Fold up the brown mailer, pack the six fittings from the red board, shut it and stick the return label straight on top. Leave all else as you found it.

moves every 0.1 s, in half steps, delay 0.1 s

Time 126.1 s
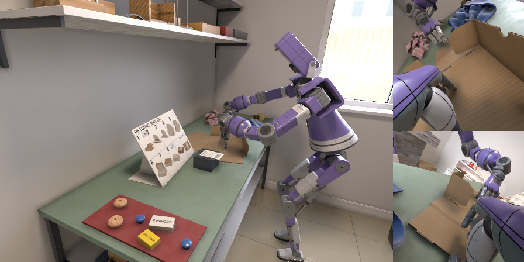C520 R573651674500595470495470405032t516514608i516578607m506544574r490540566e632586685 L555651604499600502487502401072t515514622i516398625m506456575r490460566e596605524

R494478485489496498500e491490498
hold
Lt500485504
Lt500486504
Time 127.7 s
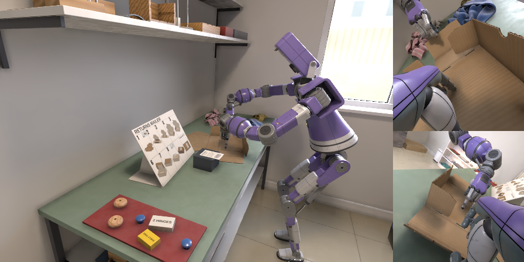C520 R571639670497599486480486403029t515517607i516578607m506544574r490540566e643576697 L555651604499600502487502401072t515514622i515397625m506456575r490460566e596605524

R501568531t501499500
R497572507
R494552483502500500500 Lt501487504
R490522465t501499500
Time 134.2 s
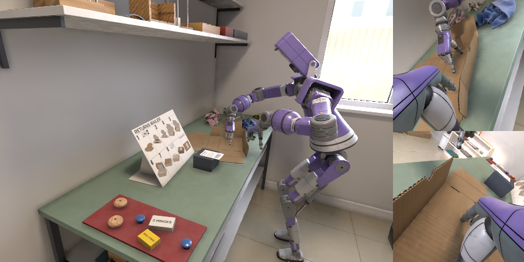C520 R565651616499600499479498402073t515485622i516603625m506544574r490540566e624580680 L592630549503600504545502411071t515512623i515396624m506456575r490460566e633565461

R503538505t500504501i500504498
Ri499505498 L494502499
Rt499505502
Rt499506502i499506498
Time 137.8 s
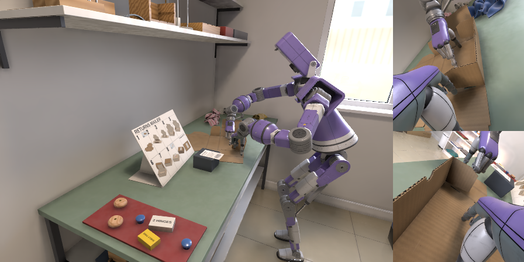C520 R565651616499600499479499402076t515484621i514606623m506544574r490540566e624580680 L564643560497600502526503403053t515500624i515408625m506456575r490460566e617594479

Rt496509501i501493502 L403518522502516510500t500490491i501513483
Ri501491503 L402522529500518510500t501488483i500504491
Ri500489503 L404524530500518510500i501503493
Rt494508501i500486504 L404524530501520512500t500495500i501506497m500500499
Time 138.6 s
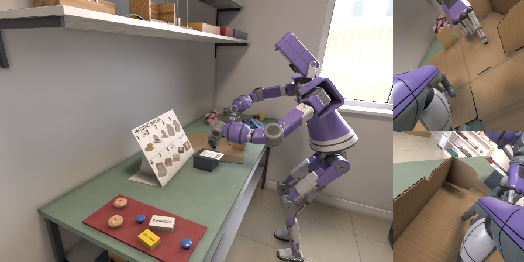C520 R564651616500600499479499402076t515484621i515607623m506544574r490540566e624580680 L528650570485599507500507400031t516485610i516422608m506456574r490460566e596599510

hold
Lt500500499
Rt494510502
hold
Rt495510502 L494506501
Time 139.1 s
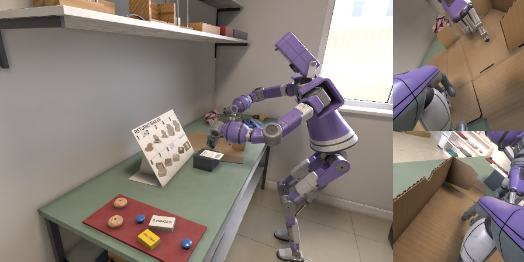C520 R564651616499600499479499402076t515484621i515606623m506544574r490540566e624580680 L528650570484599507501507400030t516484607i516422608m506456575r490460566e596599510

L492506502
hold
hold
Rt495511502
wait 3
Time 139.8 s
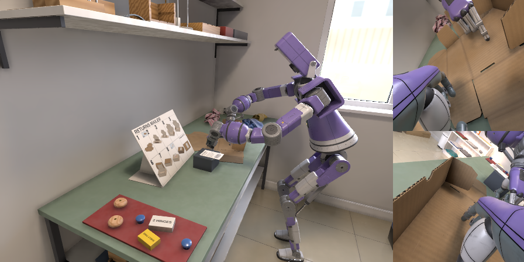C520 R564651616499600499479499402076t515484621i515606623m506544574r490540566e624580680 L527651570484599507501507400030t516484607i516422608m506456575r490460566e596599510

Rt496511502
hold
hold
hold
Rt496511503
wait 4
Rt496511502
Ri501486504
hold
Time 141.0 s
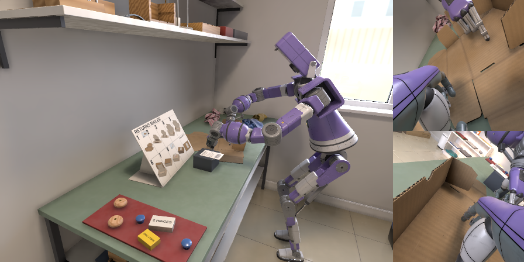C520 R564651616499600499479499402076t515484621i515606623m506544574r490540566e624580680 L527651570484599507501507400030t516484607i516422608m506456575r490460566e596599510

Rt497509501 L496504501
Rt497508501
hold
Rt497509502
hold
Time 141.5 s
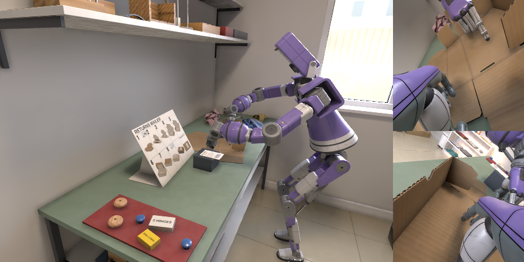C520 R564651616499600499479499402076t516484621i515606624m506544574r490540566e624580680 L527651570484599507501507400030t516484607i516422608m506456575r490460566e596599510

hold
Rt497510502
hold
Ri500486503
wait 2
Ri500485504 L496510501
L496518501
L498526502
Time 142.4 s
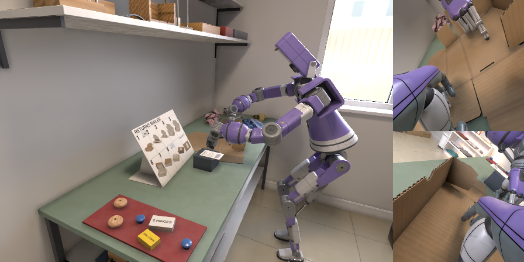C520 R564651616499600499479499402076t515484621i515606623m506544574r490540566e623580680 L527652570484599507501507400030t516484607i516422608m506456575r490460566e596600511

L497526503
Rt497510502 L497520507502500500500
L498512511
L499512515504500499500
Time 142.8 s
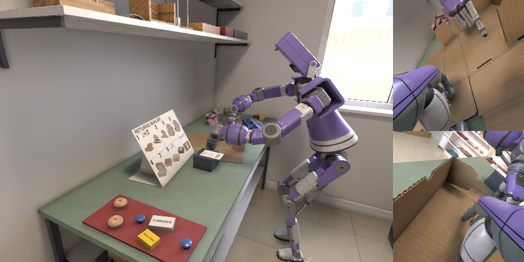C520 R565651616499600499479499402076t515484621i515606623m506544574r490540566e624580680 L527655571484598507501508400030t515484607i516422608m506456575r490460566e596601512

L501512512506500499500
L500512508
Ri501485504 Lt501499500
Rt498511503 L500512508506500499500
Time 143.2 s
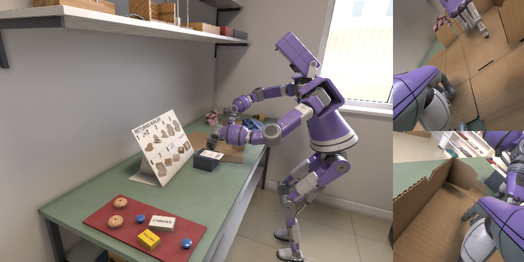C520 R565651616499600499479499402076t515484621i515606623m506544574r490540566e624580680 L527654572484598509501510400031t515485607i516422608m506456575r490460566e597601512

L499508506514500499500
L499506506518502500500t502498500
L499504506520502499500
Rt498511502 L499502506520500499500
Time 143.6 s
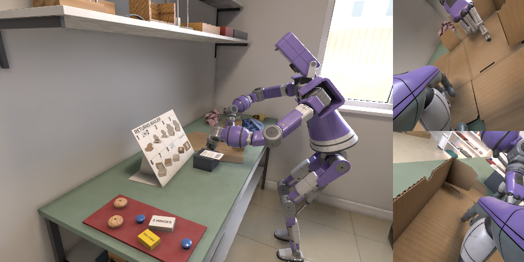C520 R564651616499600499479499402076t515483621i515605624m506544574r490540566e624580680 L527654572484597520500520402032t515486607i516422608m506456575r490460566e598603511

L499500506518500498500t502498499
L499498506516500498500t502497499
Ri501486503 L500494508516500498500
L500486510516500498500
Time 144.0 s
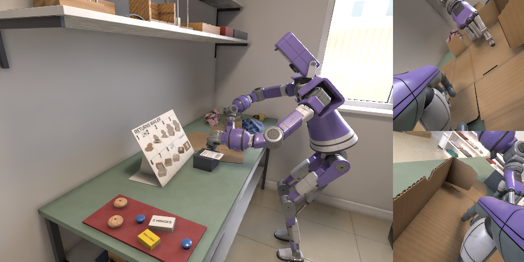C520 R564651616499600499479499402076t516484621i515606624m506544574r490540566e624580680 L527652572484594530501531405032t515486608i516422608m506456575r490460566e600604511

L501476512514500499500
Rt497511503 L501480514508500500500t502496498
hold
hold
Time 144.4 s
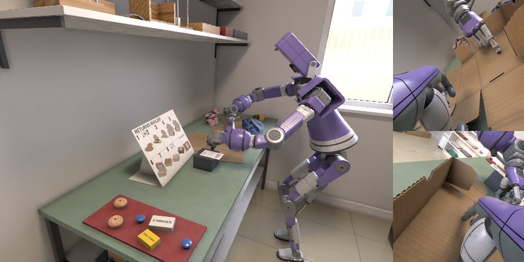C520 R564651616499600499479498402076t515483621i515605623m506544574r490540566e624580680 L527648572483592536501536407031t515485607i516422608m506456575r490460566e600604510

Lt502496498
hold
Rt497512502
hold
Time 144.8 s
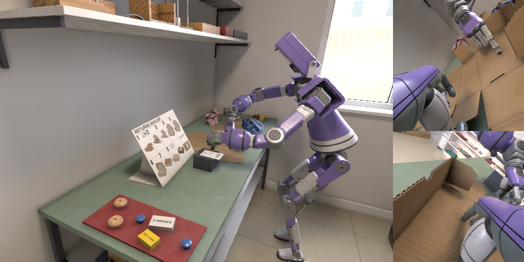C520 R564651616499600499479499402076t515483621i515605623m506544574r490540566e624580680 L527648573483592536501536407029t516483607i516422608m506456575r490460566e600605510

Rt497511502 L499496515500498498500e497496495
L499482523497496495500
Rt497510502 L502470534491496496500
L504468544483498498500t502499499
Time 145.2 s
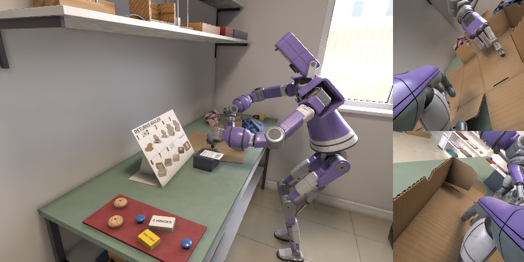C520 R564651616499600499479499402076t515484621i515606623m506544574r490540566e624580680 L528643575484593532503533406029t516483607i516422608m506456575r490460566e599602508

L506476552477498497500
L507484558477500497500
L508494562481498496500t501500500
L506500562485494495500t500502500
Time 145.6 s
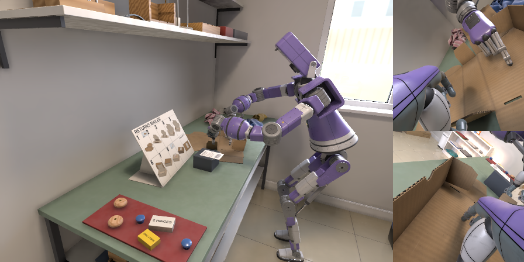C520 R564651616499600499479499402076t515484621i515606623m506544574r490540566e624580680 L529639585486598516505517402028t518482606i516422608m506456575r490460566e595598512

Ri501485504 L503498559489494496500
L505506556t499502500
L505516556
L505528556t499501500
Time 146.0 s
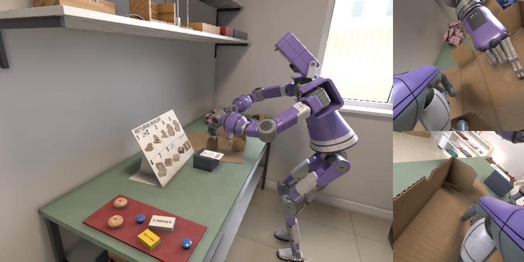C520 R564651616499600499479499402076t515484621i515606623m506544574r490540566e624580680 L531639596487599511507512401030t517484607i516422608m506456575r490460566e592598520

L505540550t499501500
L503550538t499501500
L502550526
L499544515
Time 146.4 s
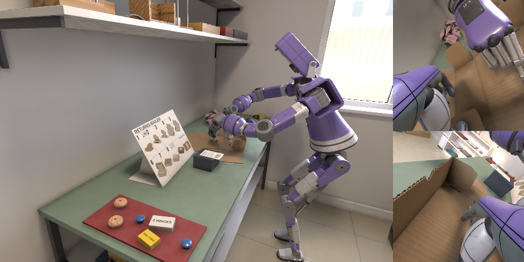C520 R564651616499600499479499402076t515484621i515606623m506544574r490540566e624580680 L532647604487599511507512401031t516485607i516422608m506456575r490460566e592600527

L497532507
hold
Rt497511502 L496508501
L496506501
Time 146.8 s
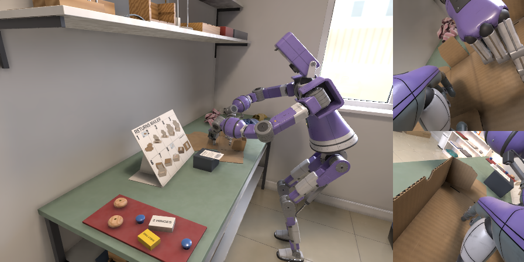C520 R564651616499600499479499402076t515484621i515606623m506544574r490540566e624580680 L533652606487598511507512401031t516485607i516422608m506456575r490460566e593602529

Ri500485504 L497480497e493488487
L496442491
L493424471
L491432443
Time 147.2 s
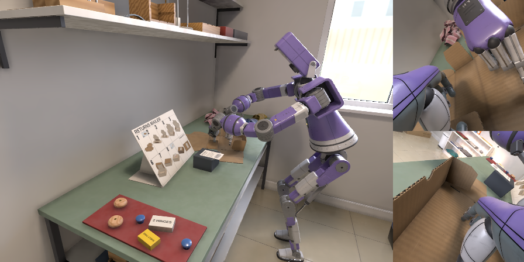C520 R564651616499600499479499402076t515484621i515606623m506544574r490540566e623580680 L532641603486598511507512401031t516485607i516422608m506456575r490460566e592598524

L490448422
L493458415502502498500
L507470412501506494500
L523482411498512492500
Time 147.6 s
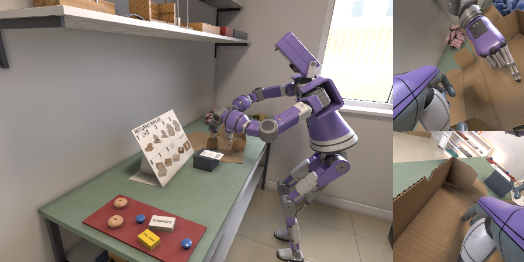C520 R564651616499600499479499402076t515484621i515606624m506544574r490540566e623580680 L533631585488599512506512401031t516485607i516422608m506456575r490460566e594595510

L536492414498518490500
Rt498511503 L545498418500522490500
L550502421499522488500e527488440
L551504419499522488500
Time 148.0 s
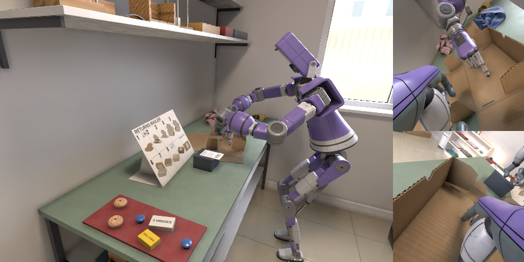C520 R564651616499600499479499402076t515483621i515605624m506544574r490540566e624580680 L543629567495599512493512401031t516485607i516422608m506456575r490460566e599593497

L550518421499524488500
Rt498513503i501486503 L547536426499524488500
L541554435497522488500
L540566440497522488500
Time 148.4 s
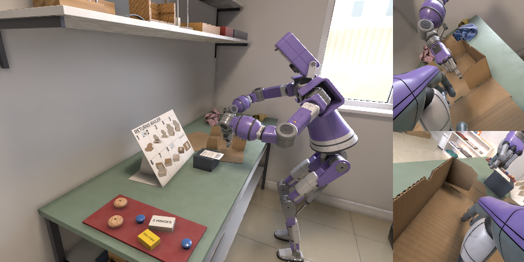C520 R564651616499600499479499402076t515484621i515605624m506544574r490540566e624580680 L553634553503599512479512403031t516485607i516422608m506456575r490460566e604593490

Rt497511502 L527554459498518492500
L510526481
L499508496
hold
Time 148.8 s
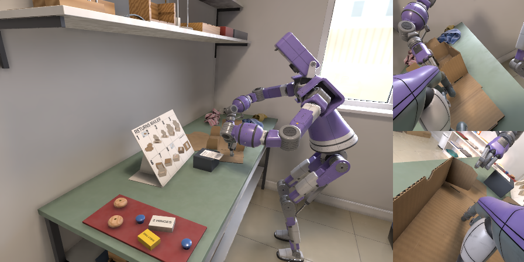C520 R564651616499600499479499402076t515484621i515606623m506544574r490540566e623580680 L558642546508599510470512405031t516485607i516422608m506456575r490460566e608594487

Rt497510502
hold
hold
hold
Rt497510502
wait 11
Rt497509502
hold
hold
hold
hold
hold
hold
hold
hold
L494512499499488506500
L489520496499476513500
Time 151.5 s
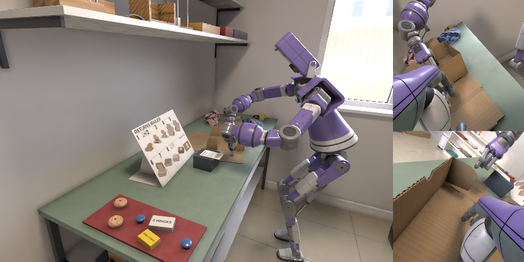C520 R564651616499600499479499402076t515484621i515606623m506544574r490540566e624580680 L558643546506599510473512404031t516485607i516422608m506456575r490460566e609594486

L487524497498472517500
L487526497498472519500
L487528497500472516500
L489532498500474516500
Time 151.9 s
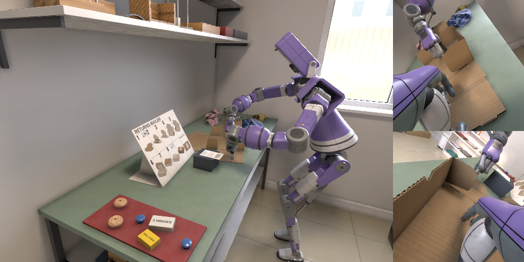C520 R564651616499600499479499402076t515484621i515606623m506544574r490540566e624580680 L555648545492599509493508401031t516485607i516422608m506456575r490460566e616595480

L492538500499482513500
L495540503499492506500e510506498
L498528509
L499512513502498500500
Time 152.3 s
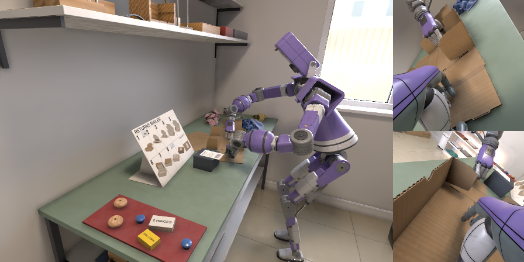C520 R564651616499600499479499402076t515484621i515606623m506544574r490540566e624580680 L554655545485599507501507400031t516485607i516422608m506456575r490460566e619596479

L499506515506500499500t500499500
L499504513508500500500t501499500
L498506511508500498500
hold
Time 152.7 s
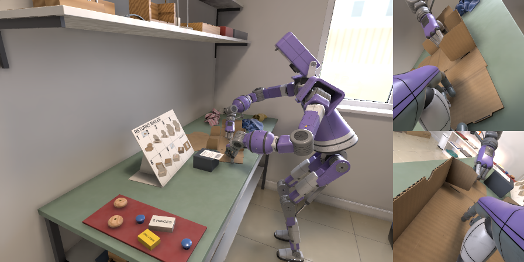C520 R564651616499600499479499402076t515484621i515605623m506544574r490540566e624580680 L554654546484598510502511401032t516486608i516422608m506456575r490460566e619596479

L500506510510502498500
L500502510516502498500t501497499
L500500510518500500500
L500498510518500500500t501496499
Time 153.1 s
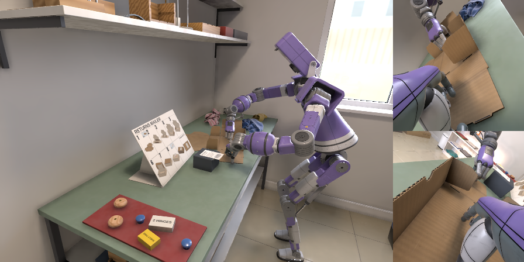C520 R564651616499600499479499402076t515484621i515605623m506544574r490540566e624580680 L554653546484597518501519402033t516487608i516422608m506456575r490460566e621597479

L500498510518500498500
L500494510516502498500t501495498
L500490510516502498500
L499484513516500498500t501494497
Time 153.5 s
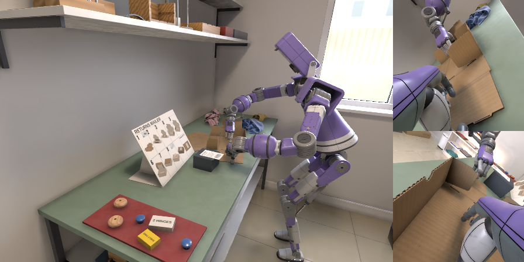C520 R564651616499600499479499402076t515484621i515605623m506544574r490540566e624580680 L554652546484595527501528404033t516487608i516422608m506456575r490460566e622598478

L499476515514500499500
L502470518512500499500t501493497
L502480518
Lt500495497
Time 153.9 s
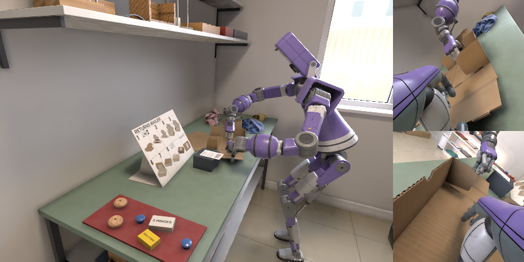C520 R564651616499600499479499402076t515484621i515605623m506544574r490540566e624580680 L554646547484592535501536407029t516483606i516422608m506456575r490460566e624598477

L499502515503502497500
L499504515
Lt501498499
L499506515502500500500t501499499
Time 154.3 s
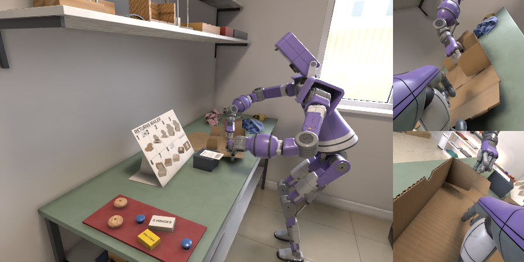C520 R564651616499600499479499402076t515484621i515605623m506544574r490540566e624580680 L554646547484592536501536407028t516482606i516422608m506456575r490460566e624598477

hold
L502500516502504498500t500500499
L503482524500510492500
L506470534495514487500
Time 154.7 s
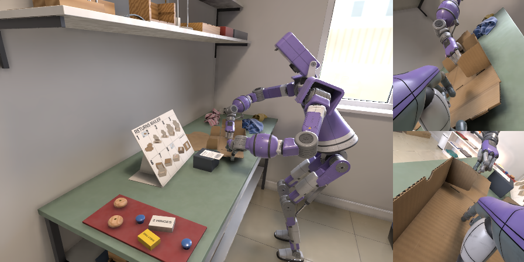C520 R564651616499600499479499402076t515484621i515605623m506544574r490540566e624580680 L555644548487593535499536407029t515483606i516422608m506456575r490460566e622598478

L506468544486518485500t501500500
Ri502486504 L509474549478520485500
L509482549474518485500
L505492532477514489500
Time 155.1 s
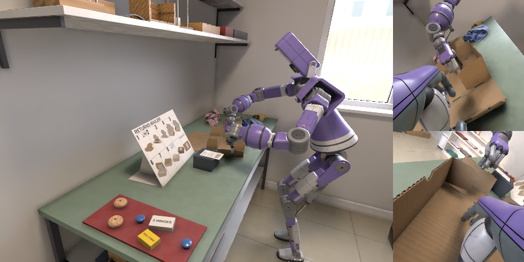C520 R564651616499600499479499402076t515484621i515605624m506544574r490540566e624580680 L557638554498597525491524403029t515484607i516422608m506456575r490460566e615595481

Rt497509501 L497504486482508494500t502500500e482484504
L491518451489502498500
L489538441t501501500
L490558457
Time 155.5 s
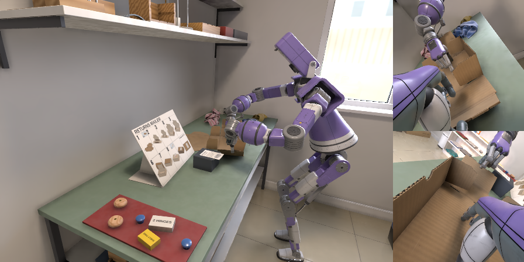C520 R564651616499600499479499402076t516484621i516606624m506544574r490540566e624580680 L556641548502599513487514402030t517484607i516422608m506456575r490460566e612593483

Ri501485504 L493574477t499501500
Rt497509502 L497568503
L500542527
Ri500485503 L503512538
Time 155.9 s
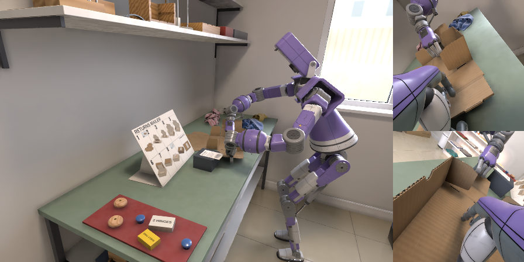C520 R564651616499600499479499402076t516484621i516606624m506544574r490540566e624580680 L556653547502599514487514402030t516484607i516422608m506456575r490460566e612598486

Rt497510502 L501488533
L500466525
Rt497511503 L502440526
L504424534e486472493
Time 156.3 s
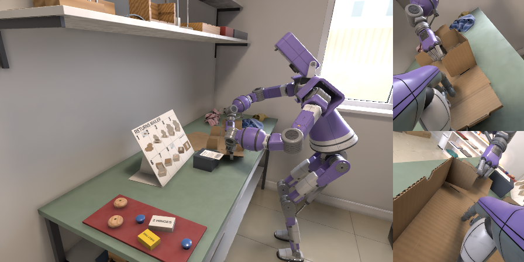C520 R564651616499600499479499402076t515484621i515606623m506544574r490540566e624580680 L557648553502599513487513402031t516485607i516422608m506456575r490460566e612598486

L504420546
Rt498512503 L505426556
Rt498513503 L507436566
Rt498512503 L509442576
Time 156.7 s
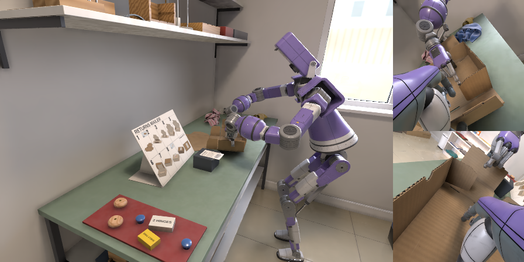C520 R564651616499600499479499402076t515484621i515605623m506544574r490540566e624580680 L559630565502599513487513402031t516485607i516422608m506456575r490460566e606593488

Ri501486504 L511454584
L512466588
L512480588
L508478570
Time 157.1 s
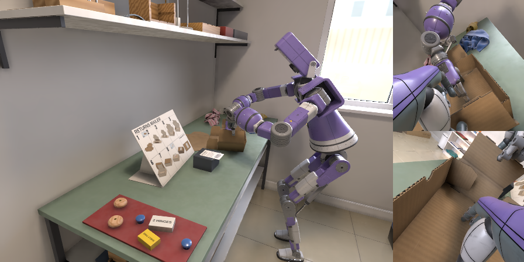C520 R564651616499600499479499402075t515484621i515605624m506544574r490540566e624580680 L562622582502599513487513402031t516485607i516422608m506456575r490460566e599593497

L500456529
Rt498510502 L492440483t500499500
Rt497510502 L486446450e503466467
L487466442
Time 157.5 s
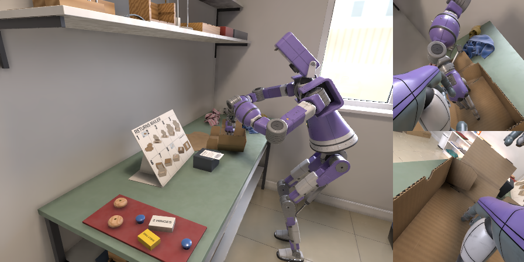C520 R564651616499600499479499402075t515484621i515606624m506544574r490540566e623580680 L562611581502599513487513402030t516484607i516422608m506456575r490460566e597589497

Rt497509501 L490488463
Lt500501500
Rt497508501 L494502501
Rt498509502
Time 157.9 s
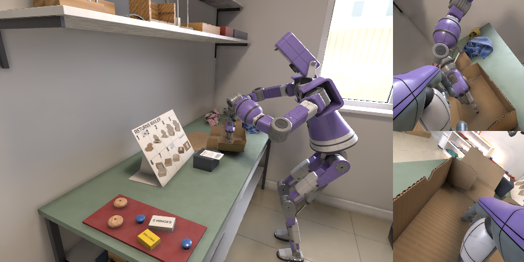C520 R564651616499600499479499402075t515484621i515606624m506544574r490540566e623580680 L561609577502599513487514402030t516485607i516422608m506456575r490460566e598587494

L496502501
hold
hold
hold
Rt498510502
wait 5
Rt497510502
hold
hold
hold
hold
Rt498511502
hold
hold
Rt497511503
hold
hold
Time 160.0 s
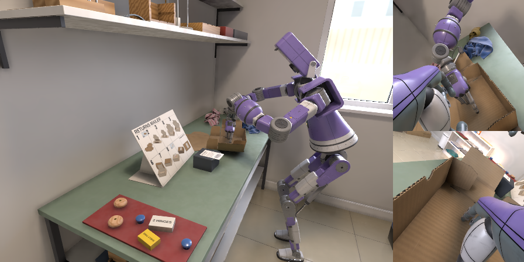C520 R564651616499600499479499402076t515484621i515605624m506544574r490540566e624580680 L561609577502599513487514402031t516485607i516422608m506456575r490460566e598587494

hold
hold
Rt498511502
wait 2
Rt498509501
Rt497509501
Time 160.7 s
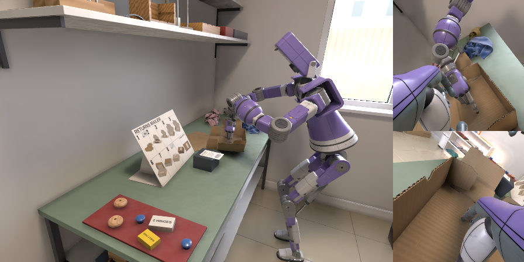C520 R564651616499600499479499402075t516484621i515606624m506544574r490540566e623580680 L561609577502599513487514402031t516485607i516422608m506456575r490460566e598587494

Rt497509502
Rt497509502
hold
hold
hold
Rt498510502
hold
hold
hold
Rt498510502
hold
hold
Rt498511502
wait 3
Rt497511503 Lt500501503i500498504m500501502
Lt502506510i500490512m499498517r500502510
Lt501515515i502480516m498479540r499493535
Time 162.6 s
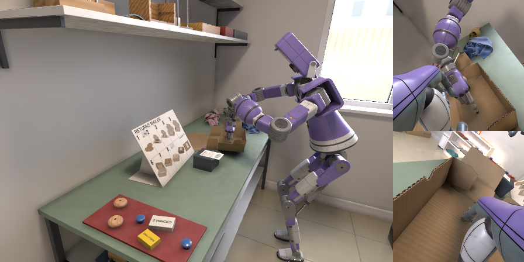C520 R564651616499600499479499402076t515484621i515605624m506544574r490540566e624580680 L561609577502599513487514402034t516487611i516418613m506457580r490461568e598587494

Lt499523513i503480512m498455545r498467552
Lt500520506i505485504m499446532r498440543
Lt499512500m500458511r499446521
Lt499505499i502497499m500477501r499464503
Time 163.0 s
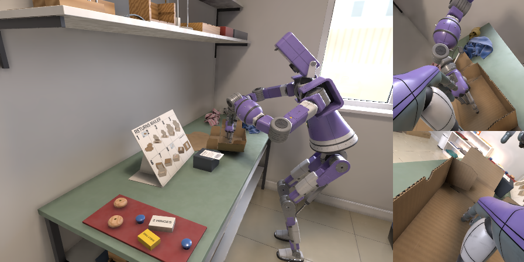C520 R564651616499600499479499402075t515484621i515605624m506544574r490540566e624580680 L561609577502599513487514402096t517510624i520396625m504403626r488409623e598587494

Rt498511502 Lr499484498
hold
Rt498510502
L482506504498500500500t500496501i500503500m500504500r500505500
